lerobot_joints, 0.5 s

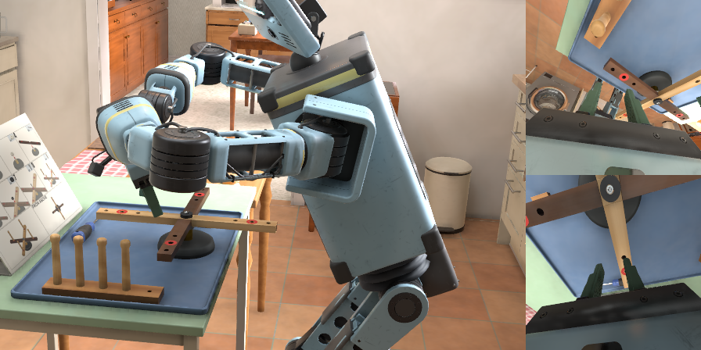R joints 126 16 -103 99 -87 78 84, 478 -19 143, 10 0 -100, 2 100 0, 35. L joints 124 51 -96 112 115 -91 -95, 403 210 188, -31 -14 -94, 41 -91 1, 42. Torso joints 419. Base. Camera 46 1662 759, 8 -95 -32, -99 -10 4
{"right_j1.pos": 125.7, "right_j2.pos": 15.7, "right_j3.pos": -102.6, "right_j4.pos": 99.2, "right_j5.pos": -87.3, "right_j6.pos": 78.3, "right_j7.pos": 84.1, "right_grip.pos": 32, "left_j1.pos": 124.4, "left_j2.pos": 51.2, "left_j3.pos": -95.8, "left_j4.pos": 112.1, "left_j5.pos": 115.5, "left_j6.pos": -90.7, "left_j7.pos": -95.4, "left_grip.pos": 38, "t1.pos": 419.4, "forward.pos": 0.0, "left.pos": 0.0, "turn_left.pos": 0.0}

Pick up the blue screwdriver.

{"right_j1.pos": 122.4, "right_j2.pos": 18.7, "right_j3.pos": -100.3, "right_j4.pos": 85.7, "right_j5.pos": -86.9, "right_j6.pos": 72.0, "right_j7.pos": 21.3, "right_grip.pos": 32, "left_j1.pos": 124.7, "left_j2.pos": 51.3, "left_j3.pos": -95.6, "left_j4.pos": 112.2, "left_j5.pos": 115.7, "left_j6.pos": -90.9, "left_j7.pos": -95.3, "left_grip.pos": 38, "t1.pos": 417.7, "forward.pos": -0.1, "left.pos": -0.1, "turn_left.pos": 0.0}
